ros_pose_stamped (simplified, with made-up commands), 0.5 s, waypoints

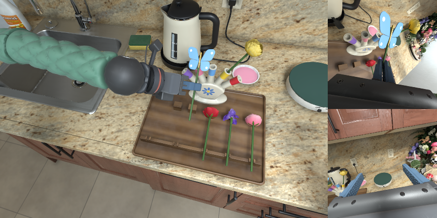R 537 -553 353, 100 2 -7, 3 -100 7, 110. L 650 -119 177, 52 -65 -55, -37 -75 54, 4. Camera 296 -197 631, 48 25 -84, 36 -93 -7
right_pose: {position: {x: 0.5366, y: -0.5529, z: 0.3529}, orientation: {x: 0.731, y: 0.032, z: 0.681, w: 0.015}}
right_gripper: {position: 0.1100}
left_pose: {position: {x: 0.6495, y: -0.1188, z: 0.1766}, orientation: {x: 0.876, y: -0.085, z: 0.329, w: 0.341}}
left_gripper: {position: 0.0042}

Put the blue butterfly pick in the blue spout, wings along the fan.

right_pose: {position: {x: 0.5366, y: -0.5529, z: 0.3528}, orientation: {x: 0.732, y: 0.033, z: 0.681, w: 0.015}}
left_pose: {position: {x: 0.7165, y: -0.1407, z: 0.2577}, orientation: {x: 0.757, y: -0.186, z: 0.562, w: 0.275}}
left_gripper: {position: 0.0057}
